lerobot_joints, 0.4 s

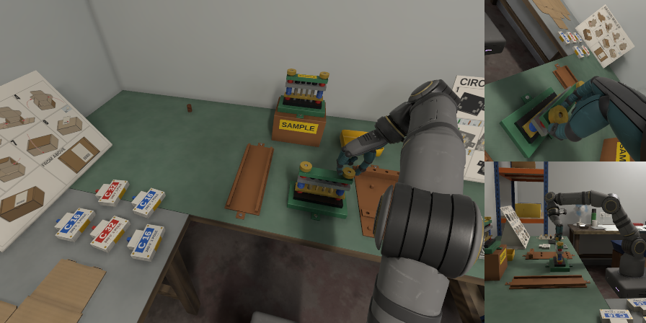R joints -11 27 -33 70 47 105 -118, 468 13 934, 0 0 -100, -20 98 0, 16, tips 13 19 105, 13 59 106, 5 36 62. Torso joints 369. Base. Camera 20 178 1346, 71 17 -69, 23 -97 0
{"j1.pos": -10.8, "j2.pos": 27.3, "j3.pos": -32.8, "j4.pos": 70.4, "j5.pos": 46.7, "j6.pos": 105.2, "j7.pos": -118.0, "grip.pos": 20, "thumb_x.pos": 12.8, "thumb_y.pos": 18.5, "thumb_z.pos": 104.6, "index_x.pos": 13.2, "index_y.pos": 58.7, "index_z.pos": 105.5, "middle_x.pos": 5.3, "middle_y.pos": 36.0, "middle_z.pos": 61.8, "t1.pos": 368.9, "forward.pos": 0.0, "left.pos": 0.0, "turn_left.pos": 0.0}

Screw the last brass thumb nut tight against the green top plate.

{"j1.pos": -22.3, "j2.pos": 6.5, "j3.pos": -38.1, "j4.pos": 95.6, "j5.pos": 41.4, "j6.pos": 70.5, "j7.pos": -81.3, "grip.pos": 0, "thumb_x.pos": 14.4, "thumb_y.pos": 33.7, "thumb_z.pos": 100.5, "index_x.pos": 15.2, "index_y.pos": 44.1, "index_z.pos": 101.5, "middle_x.pos": 5.3, "middle_y.pos": 36.0, "middle_z.pos": 58.8, "t1.pos": 368.9, "forward.pos": -0.1, "left.pos": 0.0, "turn_left.pos": 0.0}
